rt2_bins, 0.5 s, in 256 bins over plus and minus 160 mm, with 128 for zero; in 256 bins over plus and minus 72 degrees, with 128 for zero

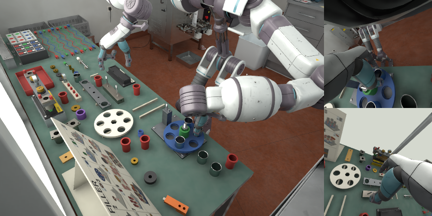R 660 -1 225, 0 -1 -100, 94 -34 0, 61, tips 21 3 153, 21 113 154, 9 55 92. L 511 386 68, 1 1 -100, 86 51 1, 20, tips 21 -30 153, 23 -85 155, 9 -56 79. Base. Camera 1019 753 710, -48 -57 -67, -78 62 3

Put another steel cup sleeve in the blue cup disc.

0 128 128 128 128 128 128 126 128 128 128 128 128 128 128 128 128 134 136 155 127 129 125 196 128 132 128 127 123 128 128 129 133 128 128 128
